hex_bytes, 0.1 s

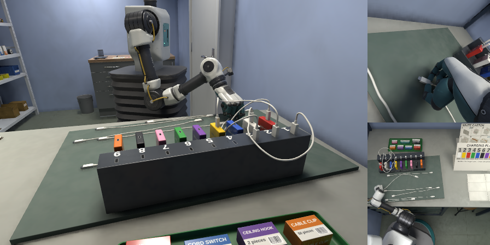R 186 326 792, 0 100 0, 67 0 -75, 1, tips 18 35 106, 19 57 108, 7 45 63, -10 43 56, -22 42 51. Base. Camera 347, -1 39 92, 100 2 0

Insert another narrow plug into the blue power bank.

7F48057CD7FB83F839FFA800800800800800800800800800800800800800800800800800800
